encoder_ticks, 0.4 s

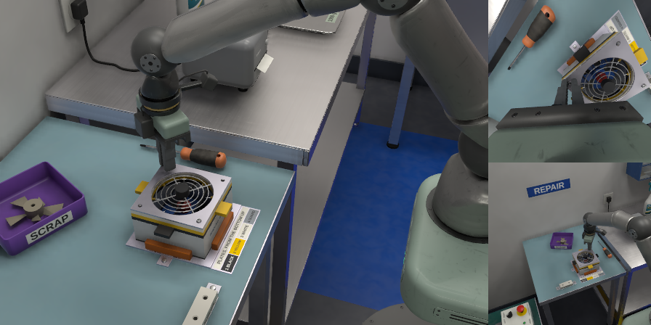R joints -25 32 -11 86 6 62 141, 582 166 894, 0 0 -100, -78 63 0, 7. Torso joints 397. Base. Camera 191 894 1586, 24 -72 -65, -95 -32 0
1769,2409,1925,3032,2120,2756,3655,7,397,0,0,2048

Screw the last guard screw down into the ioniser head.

1809,2406,1982,3032,2087,2754,3413,22,397,0,0,2048
